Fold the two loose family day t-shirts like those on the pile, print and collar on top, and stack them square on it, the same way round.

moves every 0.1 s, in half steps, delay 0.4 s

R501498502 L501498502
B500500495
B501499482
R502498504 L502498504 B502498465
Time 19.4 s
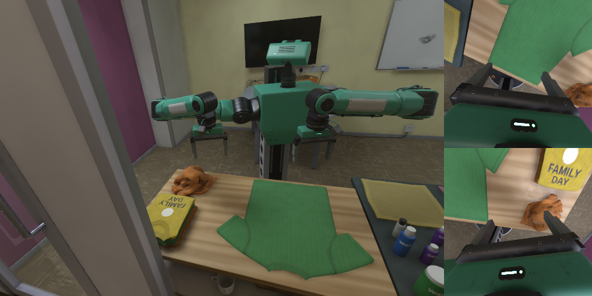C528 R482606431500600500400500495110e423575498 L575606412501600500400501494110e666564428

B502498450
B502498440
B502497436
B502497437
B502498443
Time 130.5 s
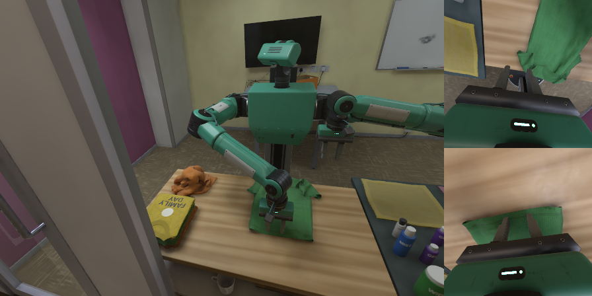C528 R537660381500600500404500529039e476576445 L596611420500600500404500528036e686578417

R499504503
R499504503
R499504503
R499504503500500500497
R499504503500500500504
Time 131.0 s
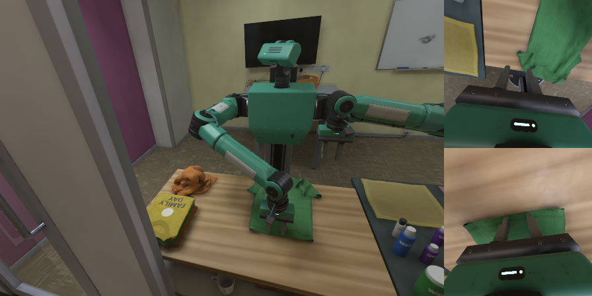C528 R538661380500600500404500529039e476577444 L596611420500600500404500528036e686578417

R499504503500500500505
hold
hold
R498504501500500500493
hold
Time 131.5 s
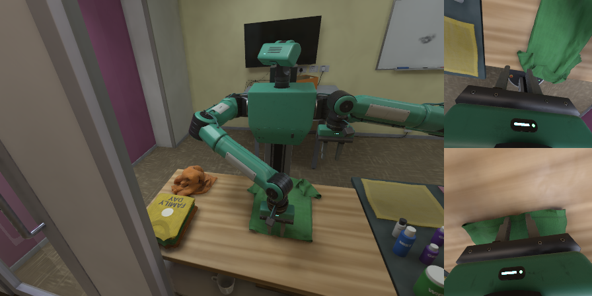C528 R538662380500600500404500529032e477578444 L596611420500600500404500528036e686577417

hold
hold
R497504504497500499494
hold
R499502503500500500500
R499504503
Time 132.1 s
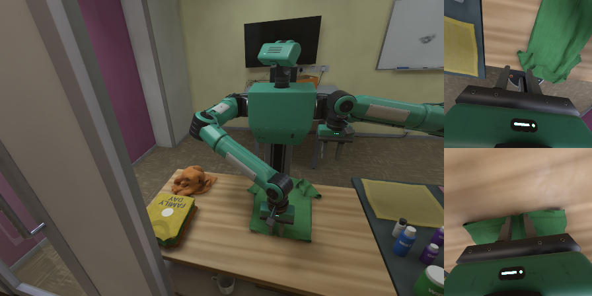C528 R538662380500600501404500529025e477578444 L596611420500600500404500528036e686578417

R499504503500500500494
hold
R497504504500500500497
hold
R499502503500500500494
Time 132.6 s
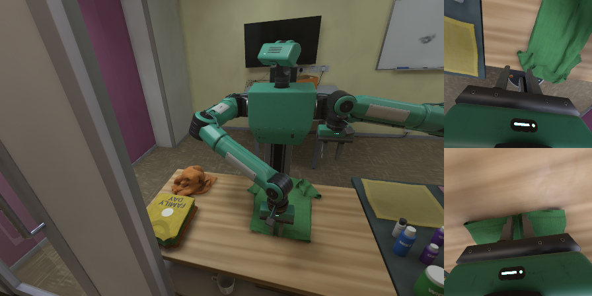C528 R538662380500600500404500529014e477578444 L596611420500600500404500528036e686578417

R499504503500500500494
hold
hold
hold
hold
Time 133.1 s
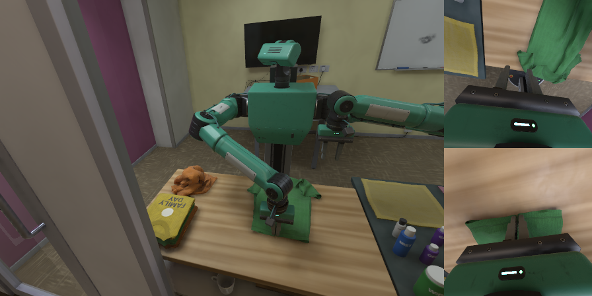C528 R538662380500600500404500529004e477578444 L596611420500600500404500528036e686578417

hold
R499502503
hold
R499504503
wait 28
R499502503
hold
R499504503
hold
hold
hold
hold
hold
hold
hold
hold
hold
hold
hold
hold
hold
hold
hold
hold
hold
R493478503
R486456504
R484444503
R484442503
R481444502498498501500
R482444500
R482446500
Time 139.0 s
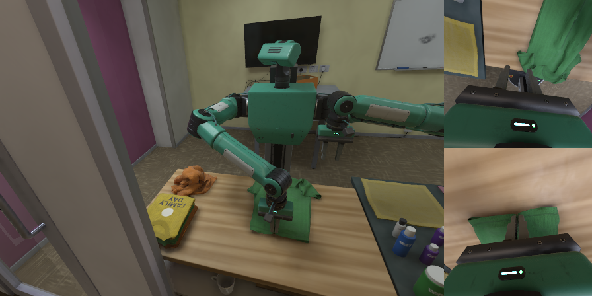C528 R535655381500600500404500529004e474574446 L596611420500600500404500528036e686578417

R479446499
R479448499
R479448497e495476509
R478448495e497476508
R474448492e496484506
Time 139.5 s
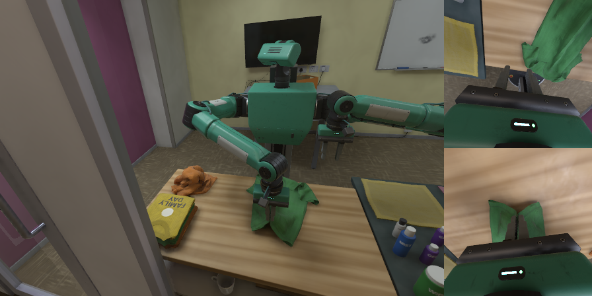C528 R531640380500600500404500528004e470566449 L596611420500600500404500528036e686578417

R474450492e496486506
R477456493e500486504
R487470495
hold
hold
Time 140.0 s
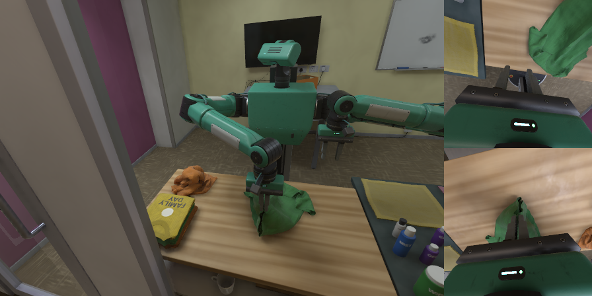C528 R524625378500600500404500528004e468560452 L596611420500600500404500528036e686577417

hold
hold
hold
hold
hold
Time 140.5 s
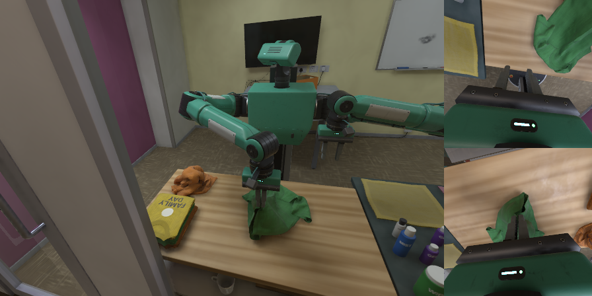C528 R523623377500600500404500528004e468559452 L596611420500600500404500528036e686577417

hold
hold
R496498502
hold
R499498503
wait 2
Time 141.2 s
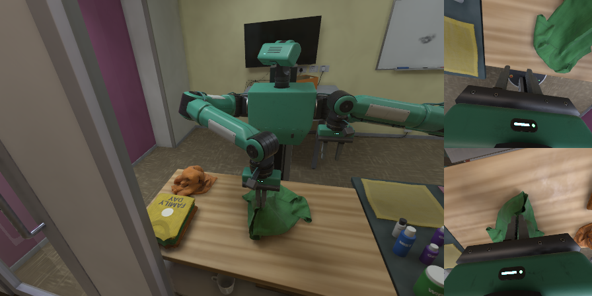C528 R523623377500600500404500528004e468559452 L596611420500600500404500528036e686577417

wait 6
R489516505498500492500 L469504481
R479532508495500485500 L442508461
R470542507494500483500 L429510452
R473538508494500483500 L432510455
R478536510497500484500 L439512456
R476534511497500484500 L443512458
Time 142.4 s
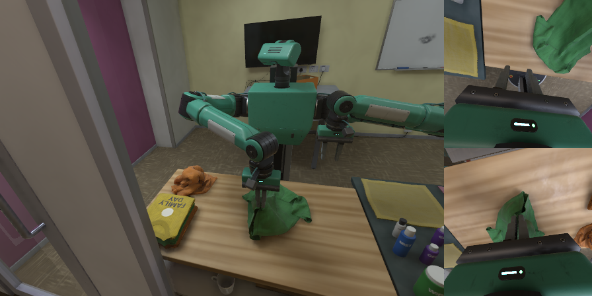C528 R522626378504600499404504528004e464562454 L592612417500600500404500528036e680578414

R474534510494502483500 L443514458e449502480
R474534510494502483500 L444514460
R474532510496500482500 L447514463
R474532510496500482500 L450514464
R472530511494500483500e466532527 L452516463
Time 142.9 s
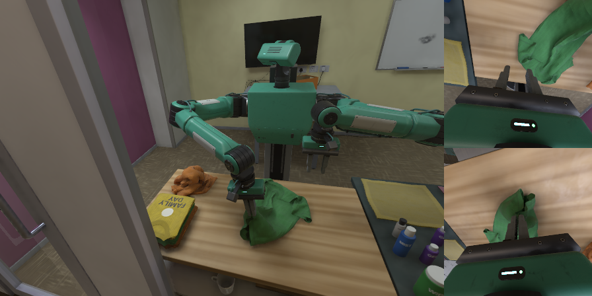C528 R515637379519598494406520528004e451571460 L575616404501600500404501528036e664579407

R472528511494500483500 L452516465
R472528511494500483500 L456518468
R469530510494500483500 L458518467
R470528512494500483500 L459520469
R470528512494500483500 L461520470
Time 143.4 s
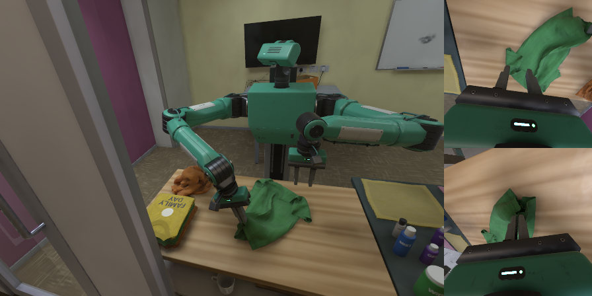C528 R507646382535593490411537527004e441580468 L560621393501600500404501528036e650581403

R468526511494500483500 L464520471
R469524510496500482500 L467518473
R483512506 L480512485
R497502504
R504496503
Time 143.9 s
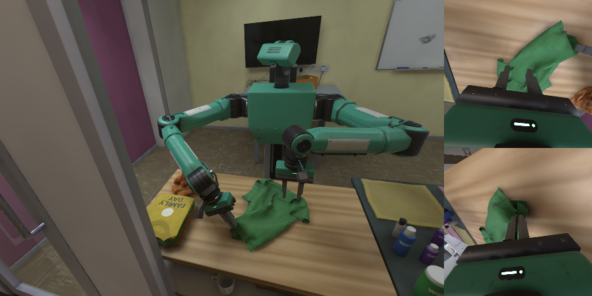C528 R499654384550585485418552524004e433591477 L548626384501600500404501528036e638583401

hold
hold
hold
R503498501 L503498501
R504498500 L505496502
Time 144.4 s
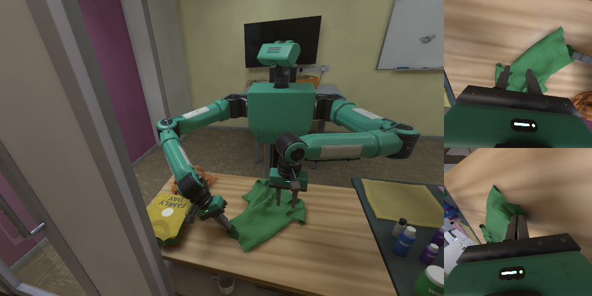C528 R495657385555582484422557523004e431594479 L545629381501600500404501528036e635584401

hold
hold
hold
hold
R503498501497500495500 L468508489501510502500
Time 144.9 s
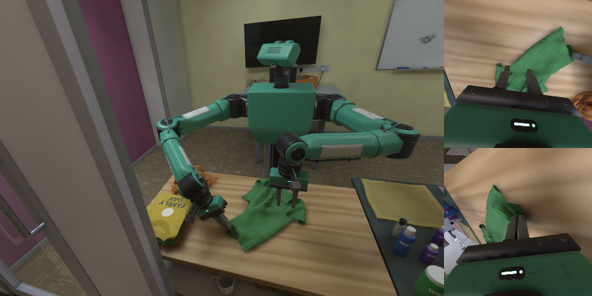C528 R495657385555582484422557523004e431594479 L545629381501600500404501528036e636584401

R503496501495502489500 L435516475501520502500
R499496503496502486500 L423522472500524500500
R499496503496500486500 L428522474498524501503
R503496501496500486500 L438524476498524501500
R504496503496500486500 L446526479498524501500
R501496502496500486500 L451528481498522501500
